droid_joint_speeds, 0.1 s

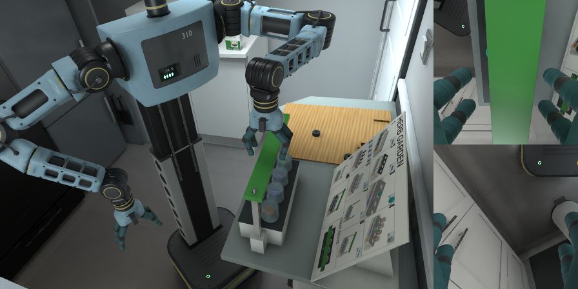R joints -10 83 -50 127 -142 52 149, 212 -320 -6, 0 0 -100, 0 100 0, 112, tips 19 -66 131, 19 66 131, -19 66 131, -19 -66 131. L joints 83 30 -86 108 -97 91 110, 418 55 234, 1 -1 -100, 84 54 0, 68, tips 19 44 131, 19 -40 131, -19 -40 131, -19 44 131. Torso joints 908. Base. Camera 874 -361 761, -68 39 -62, 58 80 -14

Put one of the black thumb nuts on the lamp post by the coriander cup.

[0.00, 0.00, 0.00, 0.00, 0.00, 0.00, 0.00, 0.00, 0.000, 0.000, 0.000, 0.000, 0.000, 0.000, 0.000, 0.000, 0.000, 0.000, 0.000, 0.000, 0.25, 0.09, 0.26, 0.08, 0.33, 0.30, 0.00, 0.40, 0.000, 0.000, 0.000, 0.000, 0.000, 0.000, 0.000, 0.000, 0.000, 0.000, 0.000, 0.000, 0.000, 0.000, 0.000, 0.00]
